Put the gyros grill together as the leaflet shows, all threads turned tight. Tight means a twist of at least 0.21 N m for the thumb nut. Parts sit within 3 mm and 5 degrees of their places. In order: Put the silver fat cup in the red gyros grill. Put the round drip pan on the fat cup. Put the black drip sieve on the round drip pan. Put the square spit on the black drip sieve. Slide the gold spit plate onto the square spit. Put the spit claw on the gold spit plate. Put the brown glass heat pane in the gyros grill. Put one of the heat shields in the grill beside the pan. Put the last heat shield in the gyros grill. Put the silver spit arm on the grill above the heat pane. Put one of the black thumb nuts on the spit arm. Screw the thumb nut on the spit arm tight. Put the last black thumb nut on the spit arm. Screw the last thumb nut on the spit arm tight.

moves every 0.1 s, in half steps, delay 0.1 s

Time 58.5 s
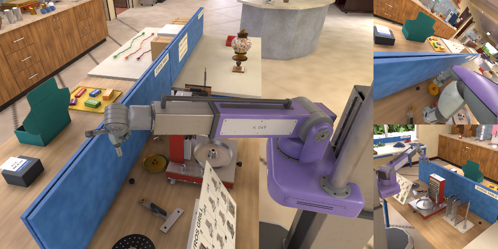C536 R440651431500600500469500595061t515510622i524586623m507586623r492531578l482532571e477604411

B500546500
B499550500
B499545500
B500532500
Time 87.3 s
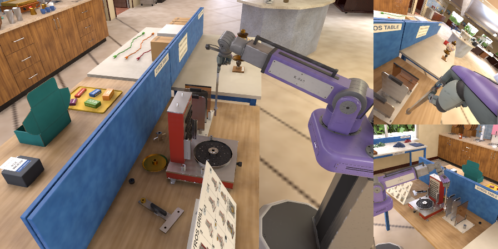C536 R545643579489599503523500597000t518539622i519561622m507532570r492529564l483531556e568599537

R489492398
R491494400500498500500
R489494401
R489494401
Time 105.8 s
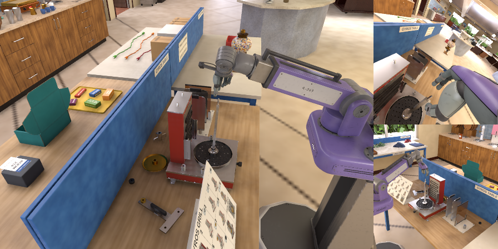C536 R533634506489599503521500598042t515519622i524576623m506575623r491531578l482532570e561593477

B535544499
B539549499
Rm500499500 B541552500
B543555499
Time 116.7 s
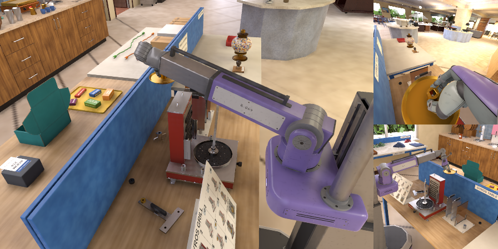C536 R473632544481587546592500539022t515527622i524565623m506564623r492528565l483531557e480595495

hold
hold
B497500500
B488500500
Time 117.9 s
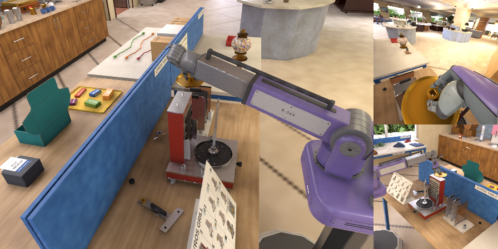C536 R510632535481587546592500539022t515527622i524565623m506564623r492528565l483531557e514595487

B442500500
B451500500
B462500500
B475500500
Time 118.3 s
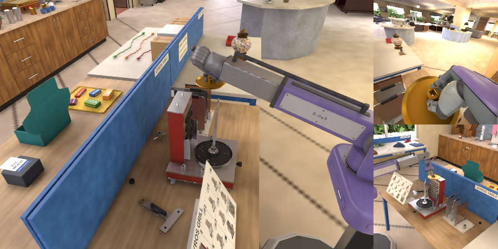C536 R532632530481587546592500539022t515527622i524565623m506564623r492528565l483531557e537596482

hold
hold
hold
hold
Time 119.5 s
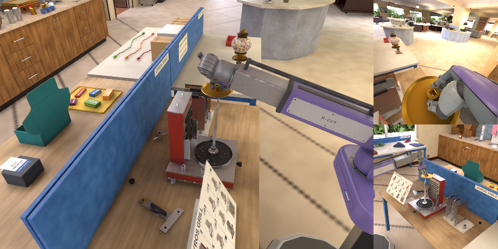C536 R537633511481587546592500539022t515527622i524565623m506564623r492528565l483531557e545596466

R503522486t504522493i497486497
R503514497
hold
hold
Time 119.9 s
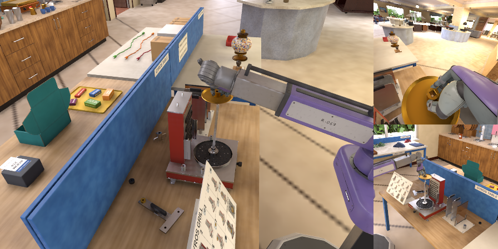C536 R537637508481587546592500539022t514526622i523564623m506563622r492528565l483531557e545600462

Ri499488497m501493497
hold
R501500501
R503506503499498501500
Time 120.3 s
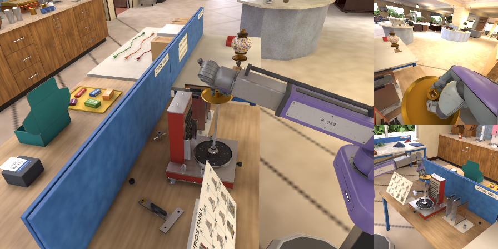C536 R537637508481587546592500539023t514525622i523563623m507563622r492528565l483531557e545600462

R504514504497496503500
R504520504497496503500
R503526503
R503530500
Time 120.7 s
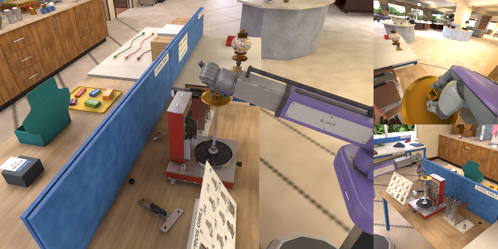C536 R537641509479587544591501541022t515525622i523563623m507563622r492528565l483531557e546602462

R503536500
R500540503497500500500i498489497m499496499
R501530504
R503518500t504525491m499494498
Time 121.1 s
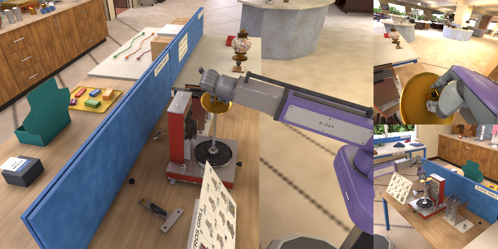C536 R537648509479587544591501541022t515525623i523563623m507563622r492528565l483531557e547608462

R504516499
R503516500
R501514501t503523492
R501506501
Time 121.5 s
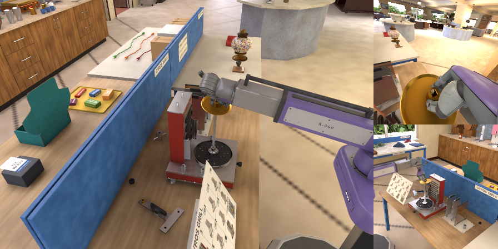C536 R537651508479588543591502541022t516526622i523563623m506563622r492528565l483531557e547611463

hold
hold
hold
R501518499
R501540499
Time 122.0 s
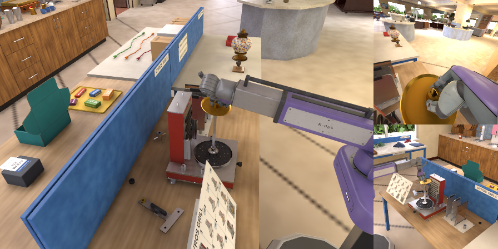C536 R537652509479588543591502541022t516526622i523563623m506563622r492528565l483531557e547612463

R503570500t502523492
R501596501
R501606501t501524492m500496499
R500606500
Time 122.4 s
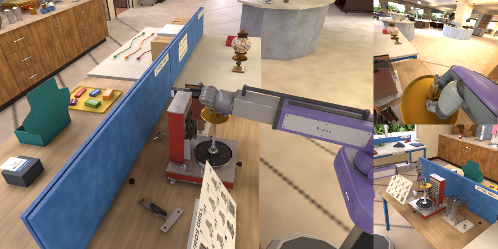C536 R537667508479588543591502541022t516526622i523563623m506562621r492528565l483531557e547622463

R501602499
R503604500
R503604500
R501604501
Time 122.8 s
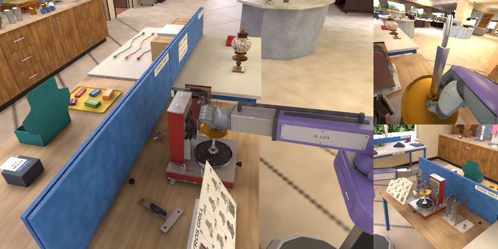C536 R537688508479588544591502541022t515526622i523563623m506563622r492528565l483531557e547640463

R500602500
R503596500
R503574500
R503544500
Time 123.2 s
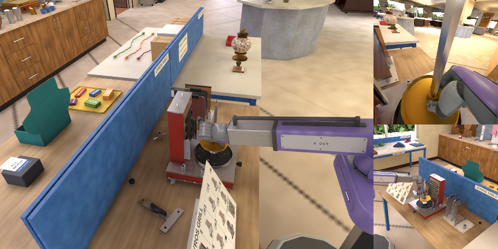C536 R537709508479588544591502541022t514526622i523563623m506563622r492528565l483531557e546658463

R503516500
hold
hold
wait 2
R500496500
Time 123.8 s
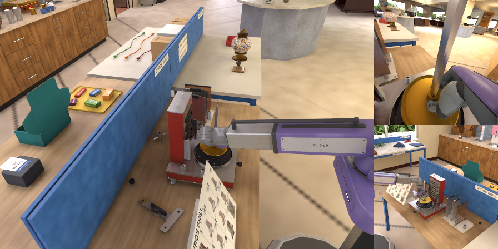C536 R537713508479588543591502541022t514526622i523563623m506563622r492528565l483531557e546663463

hold
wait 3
R503498500t502518494i499491498m500496499
R503500500t501506499i500497500m500499500r500500499
Rt500499500i500501500m500501500r500499500
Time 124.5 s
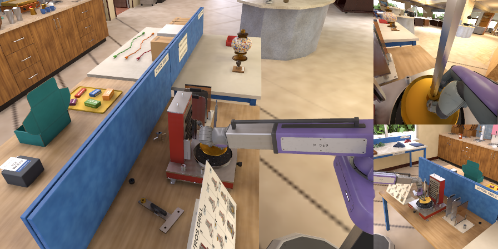C536 R537713509479588543591502541022t514526622i523563623m506563622r492528565l483531557e546663463

Rr499500500
Ri500501500m500501499r500500499
Rt500500499i500501500m500501500r500501500
Rt500498500i500503500m500503500
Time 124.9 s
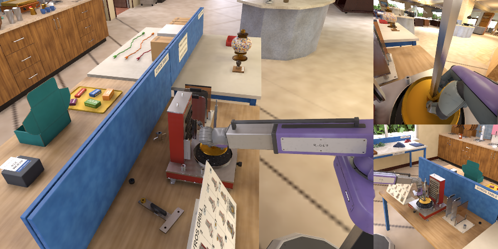C536 R537713509479587544591502541027t514523623i523565623m506565622r492528565l483531557e546663463

Rt501495499i499509499m500507500r500500503l500500502
Rt501493500i500513500m500510501r500500505l500500505
Rt501496500i500509500r499502509l499501510
Rt500499500i501504500m500505501l500501506
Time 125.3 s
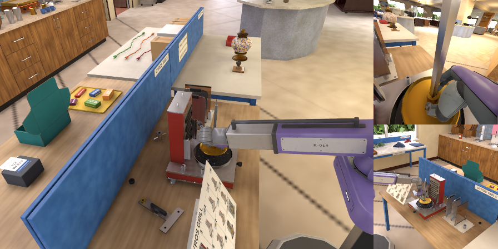C536 R537713508479587544591502541041t515518622i523575623m506573622r492528569l483530560e546663463

R500500500r499501504
Rr500501503l500501502
R501500501r500501503l499501504
Rr500501503l500501506
hold
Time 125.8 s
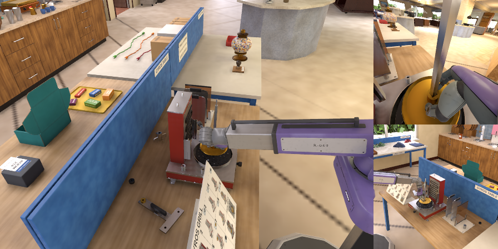C536 R537713508479587544591502541043t515518622i524576623m506576623r491531576l482532566e546664463

Rl500500502
R504488490l500500501
R513468473
R517446458
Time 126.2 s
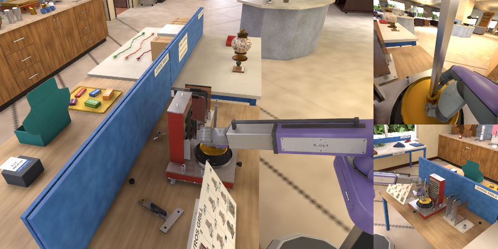C536 R537712507479587544591502541043t515518622i524577623m506576623r491531578l482532570e546663463

R514432449500498500500
R498420446500496500500
R476412448500490500500
R458406457500484500500
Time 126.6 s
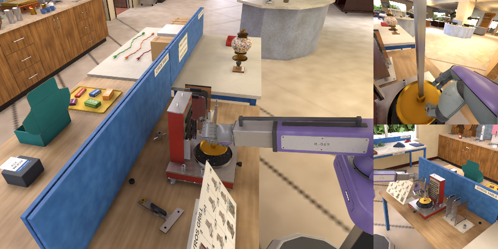C536 R538698497478587543590502543043t515518622i524577623m506576623r491531578l482532570e549652454

R446404469501474501500
R442402478501468501500
R439402481503466500500
R439402484503466500500
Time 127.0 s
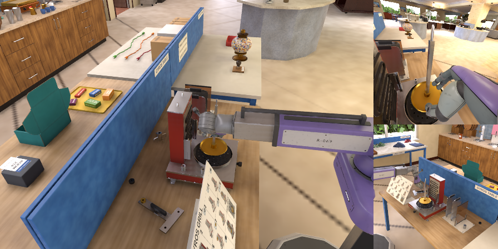C536 R527679491470587539581502558043t515518622i524577623m506576623r491531578l482532570e546637446

R439402487501466501500
R439400487500466503500
R441402488501468501500
R442402487503468503500
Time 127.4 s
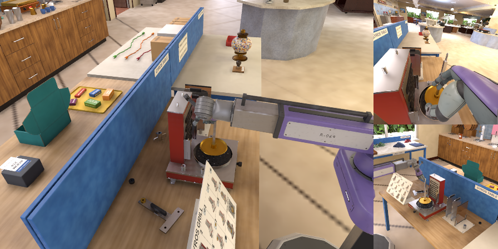C536 R515660488462587532566501575043t515518622i524577623m506576623r491531578l482532570e543621443

R442404487503468503500
R451418490500472503500
R465440493501480501500
R480464497501488501500
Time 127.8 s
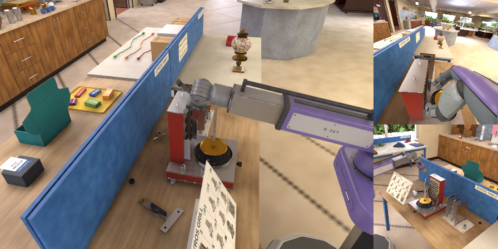C536 R503642485456587524550501587043t515518622i524577623m506576623r491531578l482532570e539605442

R492482497
hold
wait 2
R503500503
hold
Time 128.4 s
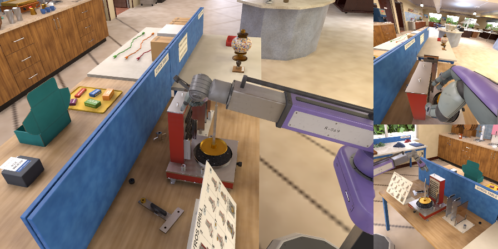C536 R501639484455586523547501588043t515518622i524577623m506576623r491531578l482532570e538602441

R503500503
hold
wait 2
B500498500
B501491500
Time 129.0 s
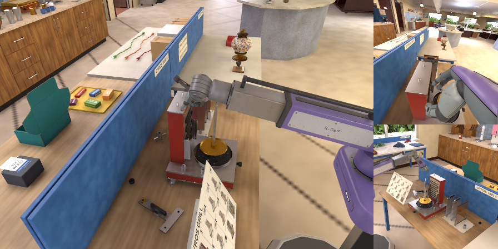C536 R501639485455586523547501588043t515518622i524577623m506576623r491531578l482532570e538602442

R503498503 B503481500
B505471500
B506461501
B506453501
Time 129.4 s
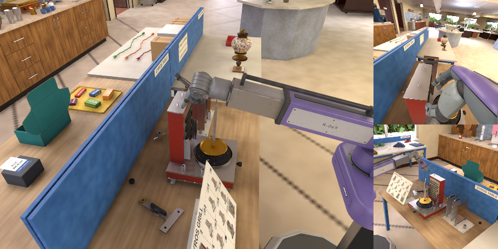C536 R502639491455586523547501588043t515518622i524577623m506576623r491531578l482532570e539602449

B507445501
B508439500
B510434500
B510430501
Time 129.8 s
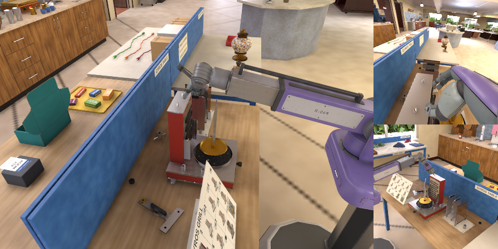C536 R504639512455586523546501589043t515518622i524577623m506576623r491531578l482532570e541602470

B510428501
B510427501
B510429500
B510431501
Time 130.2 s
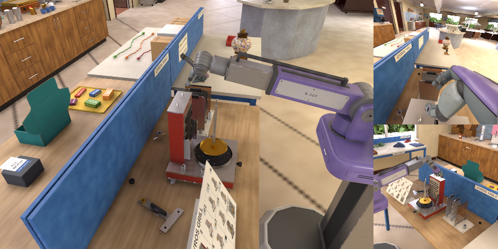C536 R506639542455586523546501589043t515518622i524577623m506576623r491531578l482532570e543602498

B509436501
B508441501
B507446500
B506455500
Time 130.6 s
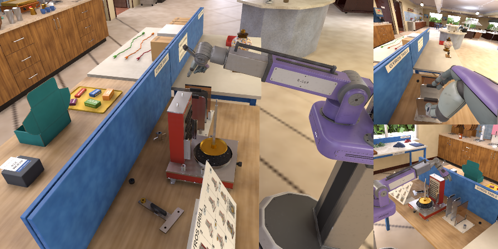C536 R508639568455586523546501589043t515518622i524577623m506576623r491531578l482532570e545602525

B505464500
B504474500
B502484500
B501493500
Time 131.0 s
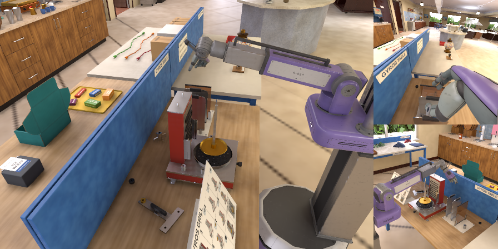C536 R509639584455586523546501589043t515518622i524577623m506576623r491531578l482532570e546602541

hold
hold
hold
hold
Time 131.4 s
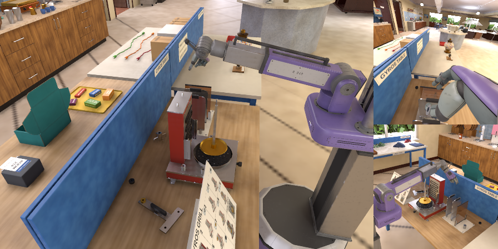C536 R509639586455586523546501589043t515518622i524577623m506576623r491531578l482532570e546602543

R490512499500492500500t500502500i500499500m500499500
R475526494500484500500t500505499i500497499m500497499r500500499
R456546490501474501500t500502500i500499500m500499500
R442558487500466503500
